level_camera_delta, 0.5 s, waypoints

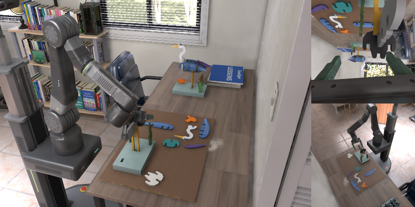R -88 701 1046, 31 56 77, -95 13 29, 98. Base. Camera 952, -1 52 86, 100 3 0

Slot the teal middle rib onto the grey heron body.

R593515512481486492500
